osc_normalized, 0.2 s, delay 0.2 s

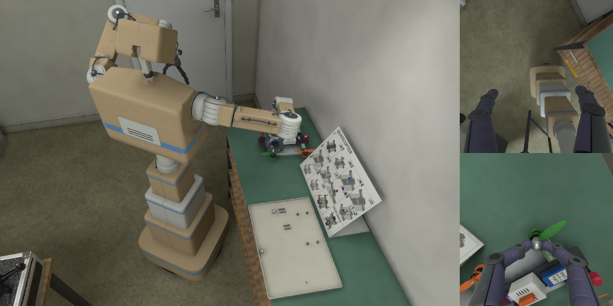R 277 -479 79, 0 -1 -100, 16 99 -1, 13, tips 0 -15 146, 0 15 146. L 383 144 280, 0 0 -100, 0 -100 0, 126, tips 0 75 146, 0 -74 147. Base. Camera -794 -727 1293, 60 28 -75, 41 -91 -1

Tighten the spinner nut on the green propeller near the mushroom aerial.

[0.000, 0.001, 0.000, -0.008, -0.006, -0.672, 1.00, 0.000, 0.000, 0.000, 0.000, 0.000, 0.000, 0.000, 0.000, 0.000, 0.000, 0.000, 0.000, -1.00, 0.000, 0.000, 0.000, 0.000, 0.000, 0.000, 0.000, 0.000, 0.000]
